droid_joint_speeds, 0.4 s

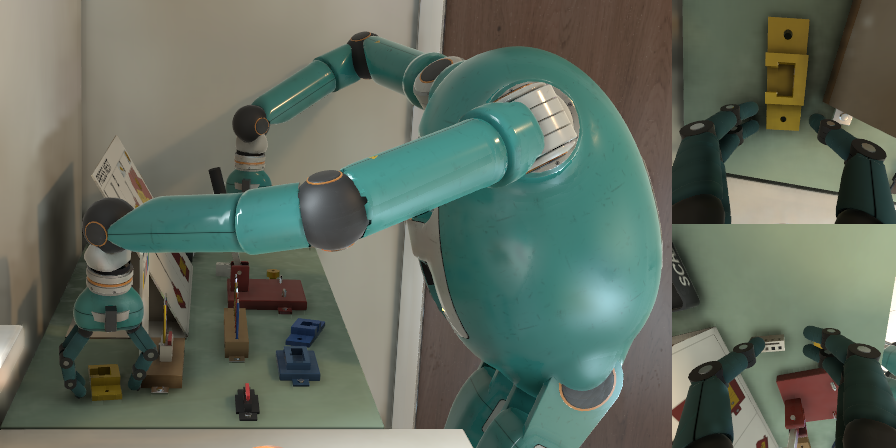R joints 71 95 -76 113 89 -64 -134, 397 -414 65, 0 -1 -100, -98 18 0, 42, tips 0 -30 146, 12 29 146, -12 29 147. L joints 78 47 -62 62 -94 74 -142, 608 215 22, 4 -18 -98, -99 -16 -1, 56, tips 0 37 145, 12 -36 146, -12 -36 146. Torso joints 448. Base. Camera 482 1584 566, -13 -97 -22, -99 12 5

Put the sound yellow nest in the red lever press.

[-0.10, 0.12, -0.01, 0.49, -0.23, 0.08, -0.48, 0.67, 0.000, 0.000, 0.000, 0.000, 0.000, 0.000, 0.000, 0.000, 0.000, 0.00, 0.00, 0.00, 0.00, 0.00, 0.00, 0.00, 0.55, 0.000, 0.000, 0.000, 0.000, 0.000, 0.000, 0.000, 0.000, 0.000, 0.000, 0.000, 0.000, 0.000]
